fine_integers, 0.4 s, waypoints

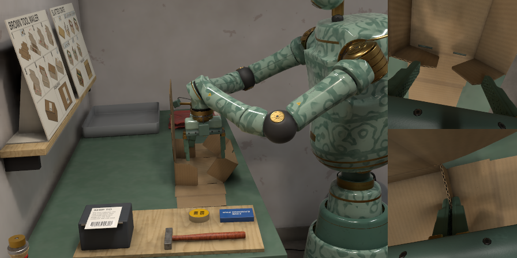R 560 -140 60, 26 -4 -97, -3 -100 4, 3. L 529 127 102, -2 0 -100, -100 4 2, 99. Base. Camera 630 1681 641, -4 -96 -28, -100 6 -5
56016,-14003,5954,30760,-320,4004,269,52892,12709,10238,21668,-22520,-192,9918,0,0,0

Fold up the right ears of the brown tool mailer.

56002,-14001,5564,30687,-245,3799,404,55293,12627,8832,21807,-22664,20,5918,-6,-1,2
